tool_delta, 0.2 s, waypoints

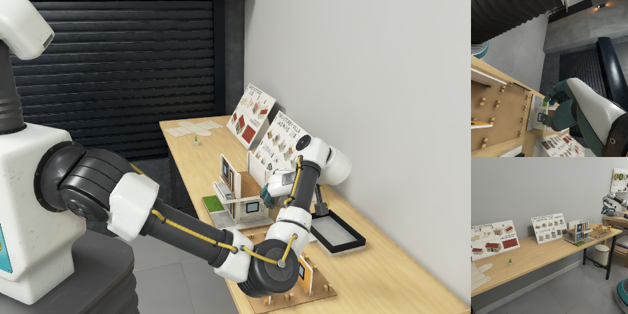R 121 539 967, 1 82 57, -99 -6 10, 26, tips 15 26 125, 23 67 125, 7 68 125, -10 40 66, -22 39 59. Base. Camera 788, 0 38 92, 100 0 0

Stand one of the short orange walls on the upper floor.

R497498505500501500501t500500500i500501500m500500500r500500499l500500500 B501500501
